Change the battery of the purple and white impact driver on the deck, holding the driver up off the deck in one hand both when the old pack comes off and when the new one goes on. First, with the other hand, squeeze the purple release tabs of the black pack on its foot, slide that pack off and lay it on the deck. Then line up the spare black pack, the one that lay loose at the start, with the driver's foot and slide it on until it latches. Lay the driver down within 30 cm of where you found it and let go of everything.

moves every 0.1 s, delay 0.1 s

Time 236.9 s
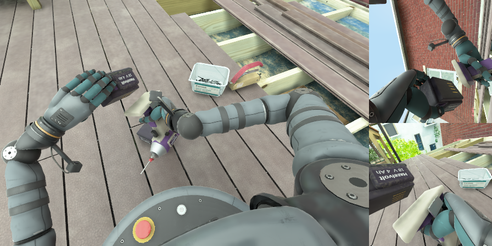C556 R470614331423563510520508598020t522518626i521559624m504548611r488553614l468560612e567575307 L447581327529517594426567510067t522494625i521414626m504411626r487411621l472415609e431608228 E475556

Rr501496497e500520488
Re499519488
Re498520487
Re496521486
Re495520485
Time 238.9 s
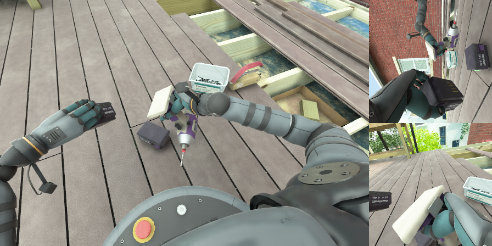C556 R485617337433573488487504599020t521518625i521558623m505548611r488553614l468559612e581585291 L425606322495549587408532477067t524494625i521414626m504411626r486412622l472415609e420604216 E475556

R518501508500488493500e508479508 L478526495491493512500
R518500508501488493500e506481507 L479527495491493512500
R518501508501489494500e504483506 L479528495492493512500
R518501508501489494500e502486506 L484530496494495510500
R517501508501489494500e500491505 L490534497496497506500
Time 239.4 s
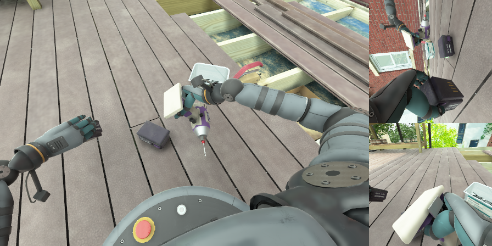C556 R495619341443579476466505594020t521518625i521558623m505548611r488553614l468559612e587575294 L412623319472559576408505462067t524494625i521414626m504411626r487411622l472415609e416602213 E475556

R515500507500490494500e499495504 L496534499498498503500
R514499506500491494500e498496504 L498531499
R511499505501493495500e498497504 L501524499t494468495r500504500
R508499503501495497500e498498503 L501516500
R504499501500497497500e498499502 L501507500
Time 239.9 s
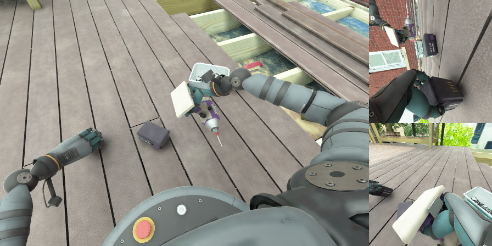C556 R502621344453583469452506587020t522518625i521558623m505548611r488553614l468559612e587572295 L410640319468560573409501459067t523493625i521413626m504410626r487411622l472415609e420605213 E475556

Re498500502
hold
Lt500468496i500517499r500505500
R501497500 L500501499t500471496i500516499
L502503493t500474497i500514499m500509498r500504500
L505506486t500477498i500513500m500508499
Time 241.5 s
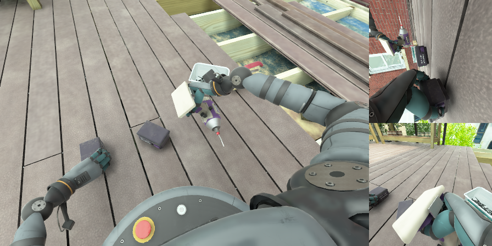C556 R502621344454583468451506587020t522518625i521558623m505548611r488553614l468559612e587572295 L416653305468559574409500460069t522494625i521411626m504410625r487410621l472415609e427608201 E475556

hold
Li501512500r499502500
L500501501t501485500i500509500m500504500r499501500
Lt500494500i500504500m500502500r500501500
L500500500t500501500i499500500m500499500r501500500
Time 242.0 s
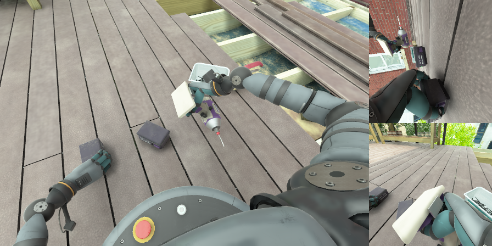C556 R502621344454583468451506587020t522518625i521558623m505548611r488553614l468559612e587572295 L416654304468560574409500460070t523495625i521411626m504410625r486410622l472415609e427608201 E475556

Lt500501500i500499500m500499500r501499500l500498500
Lt500501500i500499500m500498500r500498500l500497500
Lt500501500i500498500m500498500r500497500l500497500
Lt500505500i500495500m500495500r500495500l500495500
Lt497510500i500488500m500490500r500491500l501490497
Lt495509500i500492500r500492500l501489496
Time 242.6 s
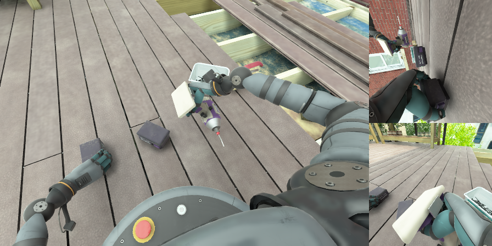C556 R502621344454583468451506587020t522518625i521558623m505548611r488553614l468559612e587572295 L416654304468560573409500459081t522501624i521405626m504405625r487405622l472409608e427608201 E475556

Lt495506500i500496500r500494500l500491496
L500499499t496502500
L502491495t497500500
L506482489t497499500
L510474485499500500500
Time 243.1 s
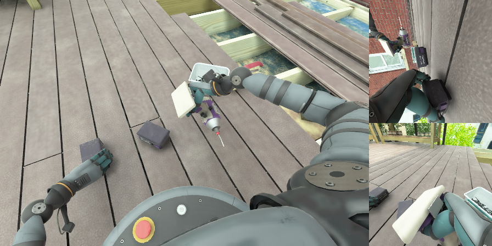C556 R502621344454583468451506587020t522518625i521558623m505548611r488553614l468559612e587572295 L417652303468560573409501459096t516509624i521398625m504398625r487397622l472398604e427607200 E475556

L513469485498499499500t500499500
L519470496495496495500t501500500
L525474509492492492500
L527478518491490490500
L527482521490489490500
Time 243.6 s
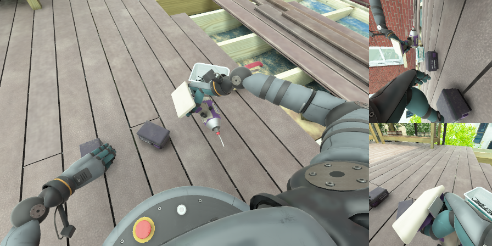C556 R502621344454583468451506587020t522518625i521558623m505548611r488553614l468559612e587572295 L427637301468569565412504452096t515508624i521398625m504398625r487397622l472398604e426605194 E475556

L526484523490489490500
L525485523490490490500
L526488523490490489500
L527492523490490489500e511502540
L527495523490490490500e503496537
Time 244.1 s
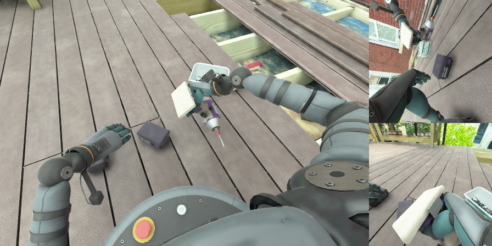C556 R502621344454583468451506587020t522518625i521558623m505548611r488553614l468559612e587572295 L442630313472586543425509434096t515508624i521398625m504398625r487397622l472398604e435612215 E475556

L526498522490490490500e499493535
L526502522490490489500e500491534
L525505522490490490500e501490533
L526506523490490490500e502488532
L525508523490490490500e503487530
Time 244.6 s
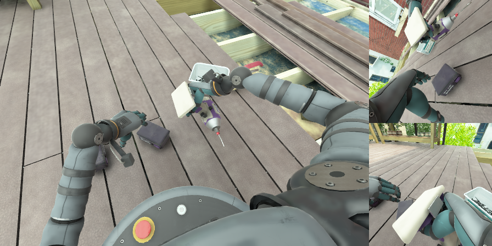C556 R502621344454583468451506587020t522518625i521558623m505548611r488553614l468559612e586572295 L457631324484597520441506420096t515508624i521398625m504398625r487397622l472398604e436608235 E475556

L524509522491490490500e504486528
L523509520491490490500e505486526
L518508516493492492500e507489520
L512505511496495495500
L507502505498498497500
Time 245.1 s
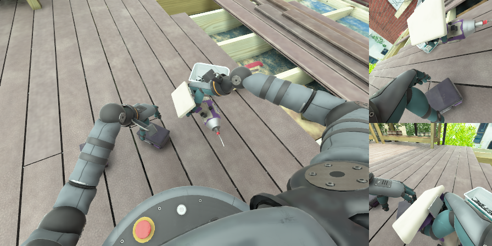C556 R502621344454583468450506587020t522518625i521558623m505548611r488553614l468559612e586572295 L469636334498600501456500410096t515508624i521398625m504398625r487397622l472398604e439601251 E475556

hold
hold
L500500500
L500501500
L499510499500501501500
L498521498500503501500
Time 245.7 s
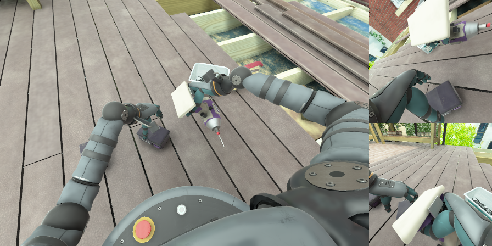C556 R502621344454583468451506587020t522518625i521558623m505548611r488553614l468559612e586572295 L470637335500600500457500410096t515508624i521398625m504398625r487397622l472398604e440600252 E475556

L498528498500503500500
L499530499500502500500
L500527500
L500521500501501500500
L500512499
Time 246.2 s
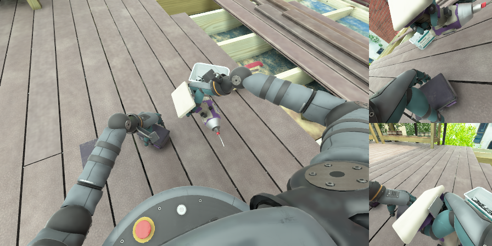C556 R502621344454583468451506587020t522518625i521558623m505548611r488553614l468559612e586572295 L469651335500600500454499411096t515508624i521398625m504398625r487397622l472398604e442601251 E475556

hold
L500500500
hold
Lt500497500m500502500r500501500l500502501
Lt500494500m500505500r500504500l500504502
hold
Lt500495500m500505500r500504500
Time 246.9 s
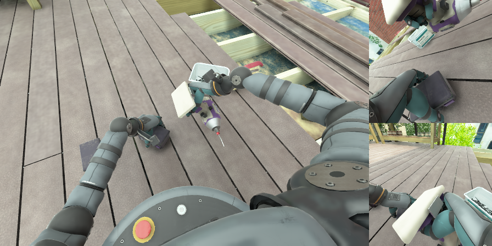C556 R502621344454583468451506587020t522518625i521558623m505548611r488553614l468559612e586572295 L469654335500600500453500412092t515505624i521397625m504400625r487399622l472400605e442602250 E475556

Lt500494500m500505500r500504500l500502501
Lt500494500m500505500r500504500
Lt500494500m500505500r500504500l500498499
Lt500498500m500505500r500504500
Li500501500m501500500l500499500
Lt500487500i500507502m500503500l500499499
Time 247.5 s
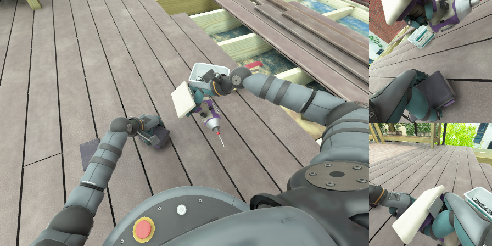C556 R502621344454583468450506587020t522518625i521558623m505548611r488553614l468559612e586572295 L469653335500600500453500412080t516497624i521397625m504408625r487407622l472401605e442602250 E475556

Lt501474499i500513503m500506500l500501500
Lt501465496i500517503m500510499l500503501
L500499499
L500491499m500510499r500501500l500503501
L500480500t500465495i500511501
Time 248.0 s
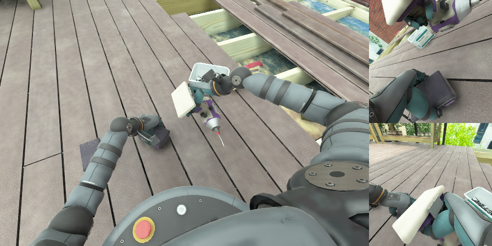C556 R502621344454583468451506587020t522518625i521558623m505548611r488553614l468559612e586572295 L469653334499600500453500412074t516495625i521404627m504409625r487408622l472403606e442602250 E475556

L499467501501501499500l500502501
L496460498502503498500
L491461495505506495500e476494495
L486465492507509492500t498467495i500508502r501504500e466491490
R498498499 L485469490507511490500e468492488
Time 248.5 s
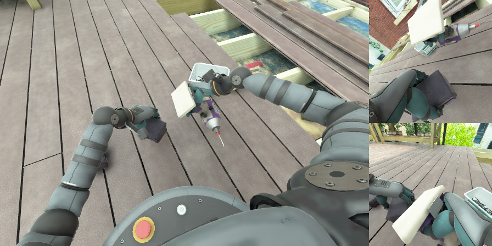C556 R502621344454583468450506587020t522518625i521558623m505548611r488553614l468559612e587572295 L466635333505600505447507415072t518494625i521406627m504408625r487408622l472404607e436600249 E475556

R494498497 L485471489508512490500
R490498496 L484472489508512490500t498466495i500512502r500504500l500501500
R488498495 L483472490508512490500
R486498493 L483472490508512490500
R484498492 L484472490508512491500
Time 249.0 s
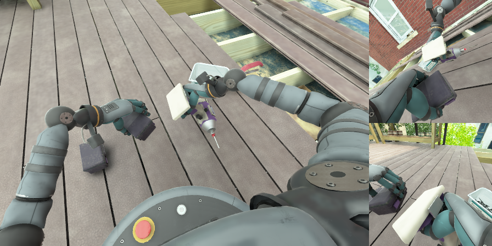C556 R497621342454583468450506587020t522518625i521558623m505548611r488553614l468559612e585573296 L458620327527595517433531432074t517495625i520404627m504409625r487409622l472404607e422597243 E475556

R481498491e490504507 L484472490508511491500
R480498491e489505507 L484472490507511490500t497466495i501510502r500502500
R480498491e487507506 L484473490507512490500
R480498490e487507506 L484472490508512490500
R480498490e486507506 L484473490508512490500
